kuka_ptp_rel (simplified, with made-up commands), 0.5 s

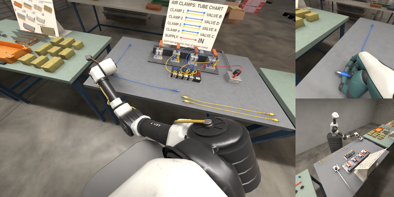R joints 45 -11 74 -19 -68 56, 706 -145 6, 33 37 -87, 74 -67 0, 1, tips 18 35 106, 18 57 108, 7 44 65, -9 41 58, -21 40 53. Torso joints 266. Base. Camera 103 -48 503, 43 -38 -82, -59 -80 6

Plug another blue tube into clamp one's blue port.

PTP_REL {A1 3.33, A2 -0.87, A3 12.76, A4 -6.77, A5 -12.43, A6 -8.20}
GRIP(0.0)
SET_thumb({thumb_x -1.4, thumb_y -7.7, thumb_z 5.7})
SET_index({index_x -2.0, index_y 6.2, index_z 5.9})
SET_middle({middle_x 0.0, middle_y 1.0, middle_z -2.1})
SET_ring({ring_x -0.8, ring_y 2.2, ring_z -1.7})
SET_little({little_x -0.6, little_y 1.6, little_z -1.8})
